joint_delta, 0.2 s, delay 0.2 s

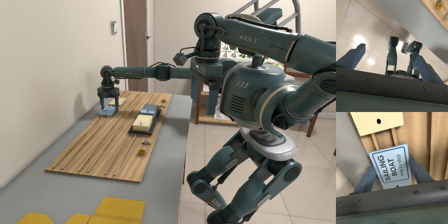R joints 86 34 -78 30 -100 91 -70, 619 -427 29, 1 0 -100, -91 42 -1, 73. L joints -26 135 60 104 135 -100 51, 357 215 309, 0 0 -100, 0 -100 0, 110. Torso joints 252. Base. Camera 619 758 560, -25 -87 -43, -96 27 2

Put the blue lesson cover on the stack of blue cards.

R524575508660513560578490 B500500500
